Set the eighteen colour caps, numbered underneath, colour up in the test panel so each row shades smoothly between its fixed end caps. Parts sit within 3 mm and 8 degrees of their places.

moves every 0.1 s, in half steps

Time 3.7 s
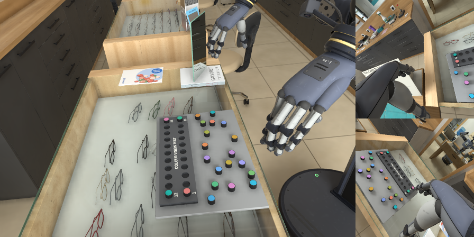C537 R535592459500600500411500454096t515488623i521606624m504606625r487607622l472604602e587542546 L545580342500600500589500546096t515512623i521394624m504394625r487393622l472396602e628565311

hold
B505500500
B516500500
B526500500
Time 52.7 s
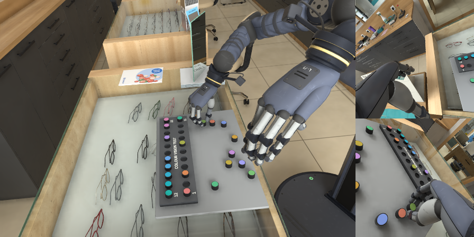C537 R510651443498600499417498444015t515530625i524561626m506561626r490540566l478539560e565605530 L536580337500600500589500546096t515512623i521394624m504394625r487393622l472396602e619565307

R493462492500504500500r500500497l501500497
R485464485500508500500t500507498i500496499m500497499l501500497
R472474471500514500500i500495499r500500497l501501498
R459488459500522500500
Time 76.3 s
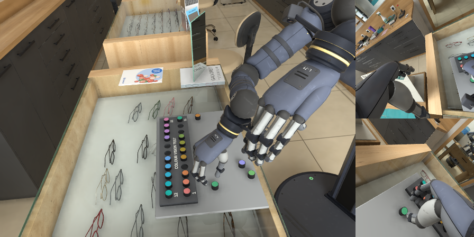C537 R512646372498600499410498457026t515526625i524568625m506568626r490540566l479539559e549620460 L536580337500600500589500546096t515512623i521394624m504394625r487393622l472396602e619565307

R514516499
R505504498
hold
hold
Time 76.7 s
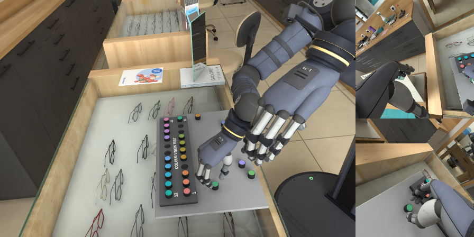C537 R514648372498600499410498456026t515526625i524568625m506568626r490540566l479539560e550622460 L536580337500600500589500546096t515512623i521394624m504394625r487393622l472396602e619565307

R500512500
R498524499t500505500i500496500m500495500
R500522500t500506500i500495500
R500514500i500495500m500494500
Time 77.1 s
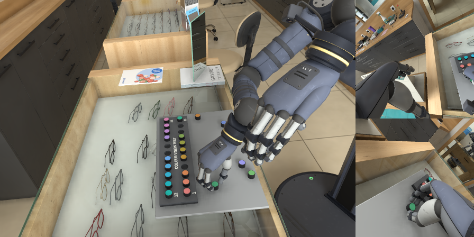C537 R514651371498600499410498456018t515531625i524564625m506564626r490540566l479539560e551623460 L536580337500600500589500546096t515512623i521394624m504394625r487393622l472396602e619565307

R499508502t500505500i500495500m500494500
R499500502t500501500i500495500m500494500
R500486500t500502499i500499499m500499499
R499470502t500506498i499499499m500498498r500500498l500500499
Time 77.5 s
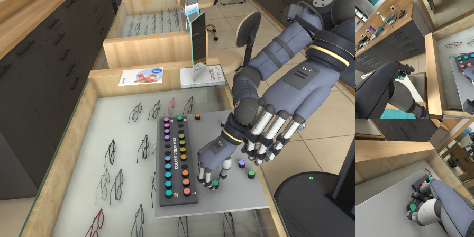C537 R514650372498600499410498456015t515530625i524561625m506561626r490540566l479539560e551623460 L536580337500600500589500546096t515512623i521394624m504394625r487393622l472396602e619565307

R496460511t501507498r500500497l500500497
R493462526500502500500t501507499i500498500m500497499
R486472547500506500500i500497500r500500497
R478484565500508500500t500505499r500501498l500501498
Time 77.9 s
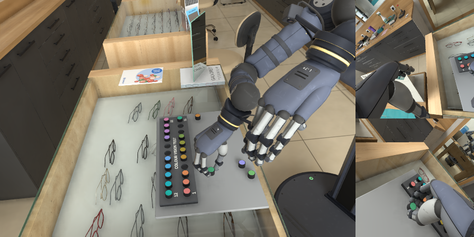C537 R511643379498600499409498459014t515532625i524562626m506562626r490540562l478539557e549621464 L536580337500600500589500546096t515512623i521394624m504394625r487393622l472396602e619565307

R470492584500510500500e492496569
R467492598501512498500
R464492603501512498500
R464496603500512500500
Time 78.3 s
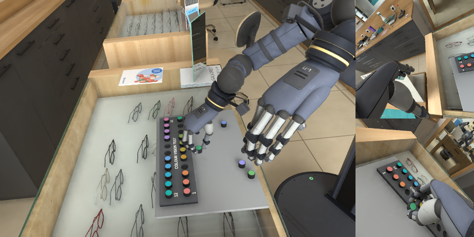C537 R503641401498600499406498467014t515532625i524562626m506561626r490541562l478540555e548620481 L536580337500600500589500546096t515512623i521394624m504394625r487393622l472396602e619565307

R465500602500512500500
R465502602500514500500
R465506602500514500500e515482581
R466508600500512500500
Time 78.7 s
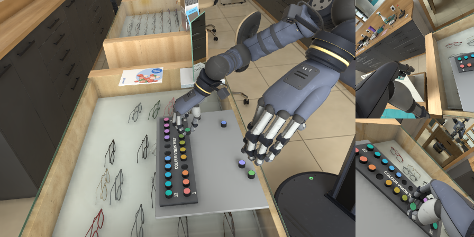C537 R495642424498600499403498477014t515532625i524562626m506561626r490541562l478540555e551618499 L536580337500600500589500546096t515512623i521394624m504394625r487393622l472396602e619565307

R469508590500510500500
R475510575503508499500
R481518551503506499500
R488522530500504500500
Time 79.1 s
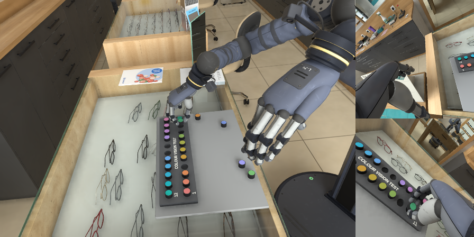C537 R490646438499600500402499482014t515532625i524562626m506561626r490541562l478540555e555615510 L536580337500600500589500546096t515512623i521394624m504394625r487393622l472396602e619565307

R496514516
hold
R501500498
hold
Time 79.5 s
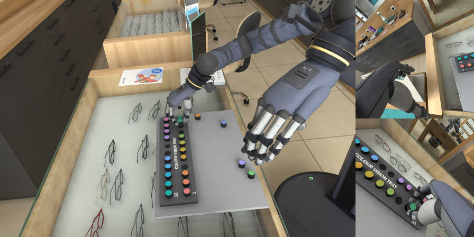C537 R490647439498600500402498483014t515532625i524562626m506561626r490541562l478540555e556615512 L536580337500600500589500546096t515512623i521394624m504394625r487393622l472396602e619565307

hold
hold
R501506498
R501510498
R501512498
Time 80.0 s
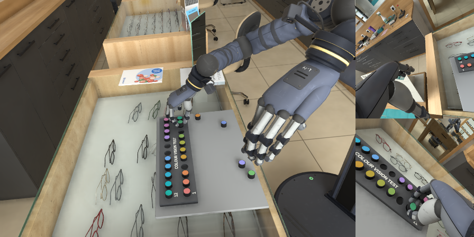C537 R490648439498600500402498483014t515532625i524562626m506561626r490541562l478540555e556615512 L536580337500600500589500546096t515512623i521394624m504394625r487393622l472396602e619565307

R500510500t500504499m500498499r500500499
Rt500501500i500499500m500499500
R500502500t500499500i500501500m500501500r500500501
Rt500498500i500503500m500502500r500500501
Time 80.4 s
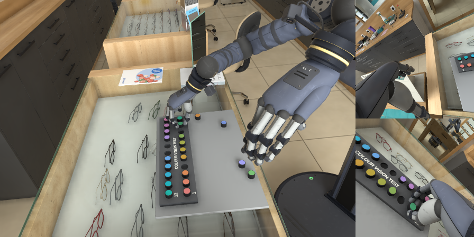C537 R490649439498600500402498483016t515531625i524562626m506562626r490541561l478540555e556616512 L536580337500600500589500546096t515512623i521394624m504394625r487393622l472396602e619565307

R500496500t500497500i500504500m500504500
R502486501t500496500i500505500m500505500
R504478502t500495500i500505500m500505500r500500502l500500502
R510478508500502500500t500497500i500503500
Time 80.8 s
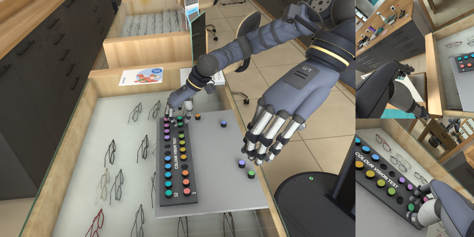C537 R490647439498600500402498483025t515527625i524567626m506567626r491541562l478540556e556615512 L536580337500600500589500546096t515512623i521394624m504394625r487393622l472396602e619565307

R519484515m500501499
R535492528500502500500i500499499r500500502l500500502
R547496539500504500500
R551500544500504500500
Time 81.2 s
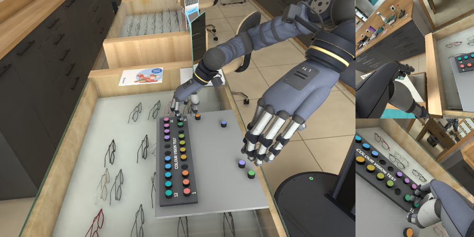C537 R497644445498600500401498485027t515525625i524567625m506568625r491541565l478540558e560613519 L536580337500600500589500546096t515512623i521394624m504394625r487393622l472396602e619565307

R550504541500504500500r500499501l501499501
R540512531e524474543
R525520521
R512514511
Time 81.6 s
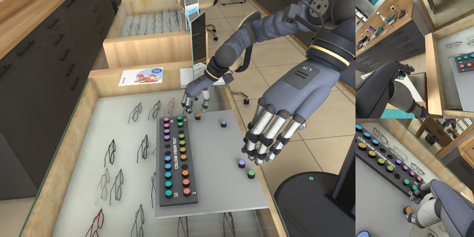C537 R506647452498600500401498487027t515525625i524567625m506568625r491540566l479539559e566608529 L536580337500600500589500546096t515512623i521394624m504394625r487393622l472396602e619565307

hold
hold
R500512500
R500524500500502500500t500507499i500497500m500497500
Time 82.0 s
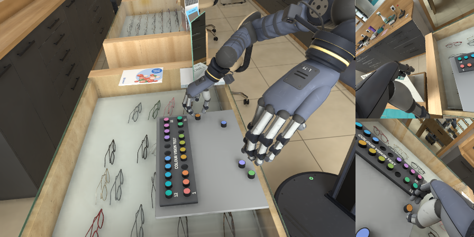C537 R506648453498600500401498487027t515525625i524567625m506568625r491540566l479539559e566608530 L536580337500600500589500546096t515512623i521394624m504394625r487393622l472396602e619565307

R500524500i500496500m500496500
R500516500
R500508500t500504500i500496500m500496500
R500500500t500503500i500496500m500496500
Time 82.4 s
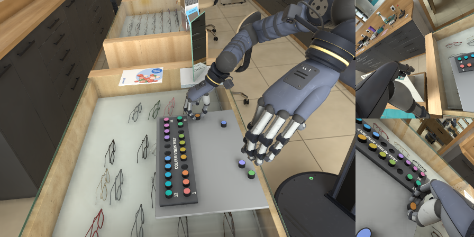C537 R506652453498600500401498488017t515532624i524563625m506564625r491540566l479539559e567609529 L536580337500600500589500546096t515512623i521394624m504394625r487393622l472396602e619565307

R500484500t500498500i500496500m500496500
R501468498t500501500i499500500m501500500
R498460487500498500500t501506499i499500500r499501498l500500499
R494460469500496500500m500501500r500500497l500500498
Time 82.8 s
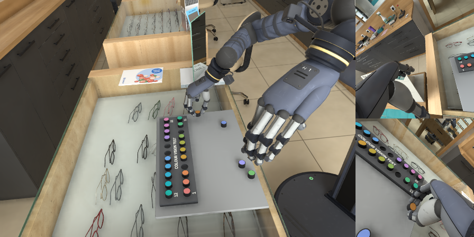C537 R506646452498600500401498487016t515532625i524562625m507563625r490540565l479539559e565608528 L536580337500600500589500546096t515512623i521394624m504394625r487393622l472396602e619565307

R486472442500494500500i500498499m500498499r500500497l500500497
R482484417501492498500i500496499m499497499r500500497
R479490402500490500500l500501498
R477492396500488500500m500497499r500501498
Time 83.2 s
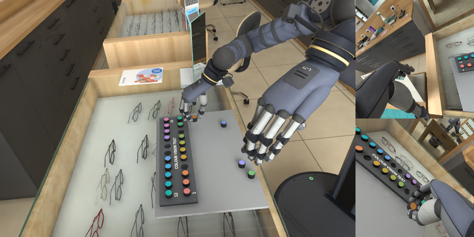C537 R502642435498600500402498481014t515533625i524562625m506563625r490540562l479539556e557616512 L536580337500600500589500546096t515512623i521394624m504394625r487393622l472396602e619565307

R478496394500488500500
R476498393499490502500
R476502393499490502500
R477506396499488502500e475496409
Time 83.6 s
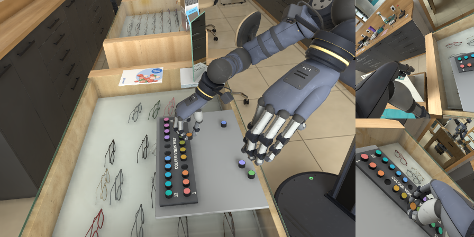C537 R497642411499600500404499473014t515533625i524562625m506562625r490541561l478540555e549619490 L536580337500600500589500546096t515512623i521394624m504394625r487393622l472396602e619565307

R479508402499490502500
R482512412499492502500
R487518436500494500500
R492522461498496499500
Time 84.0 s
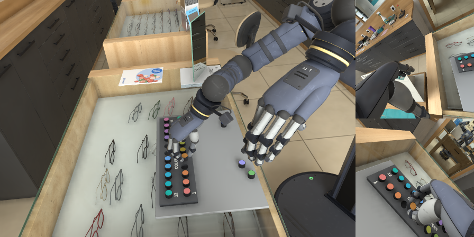C537 R493644392499600500406499466014t515533625i524562625m506562625r490541561l478540555e546618473 L536580337500600500589500546096t515512623i521394624m504394625r487393622l472396602e619565307

R495516484497498501500
hold
hold
hold
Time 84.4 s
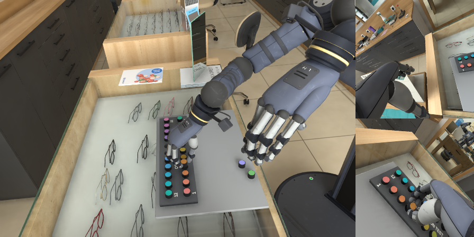C537 R493646390498600499406498466014t515533625i524562625m506562625r490541561l478540555e547618471 L536580337500600500589500546096t515512623i521394624m504394625r487393622l472396602e619565307

R500506500
R502512501
R502512501
R502508501t500503499i499498500m500499500
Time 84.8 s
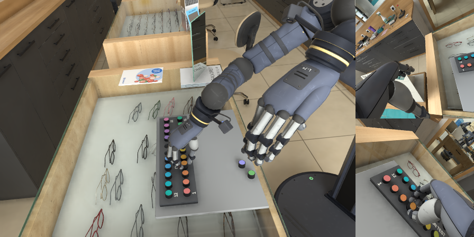C537 R493648390498600499406498466014t515533625i524562625m506562625r490541561l478540555e547619472 L536580337500600500589500546096t515512623i521394624m504394625r487393622l472396602e619565307

R502506501t500501500i500499500
R500504500t500499500i500501500m500501500
R500500500t500498500i500502500m500502500
R500496500t500497500i500504500m500504500
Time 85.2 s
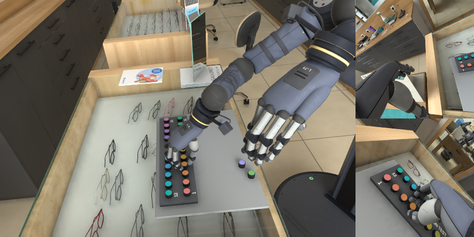C537 R493649390498600499406498466017t515531625i524563626m506564625r490541561l478540555e547620472 L536580337500600500589500546096t515512623i521394624m504394625r487393622l472396602e619565307

R500486500t500496500i500505500m500505500
R503478499t500495500m500503500r500500502l500500502
R513478498500498500500l500499502
R528484495500496500500l501499503
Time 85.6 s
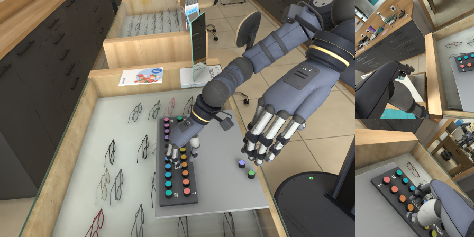C537 R494645390498600499406498465026t515526625i524568626m506568625r490541562l478540557e547619471 L536580337500600500589500546096t515512623i521394624m504394625r487393622l472396602e619565307

R550488491500496500500r500500502
R572490485500494500500l500500502
R591494479500490500500i499499500r500500502e511514501
R602496476500488500500r500500502l500500501
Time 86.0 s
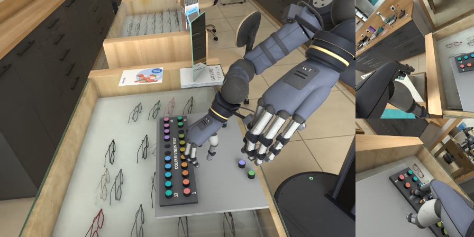C537 R509643386498600499408498460027t515526625i524568626m506568625r490541564l478539559e549621472 L536580337500600500589500546096t515512623i521394624m504394625r487393622l472396602e619565307

R606498478501490498500
R606504478501490498500
R595506481500490500500
R580510482500492500500
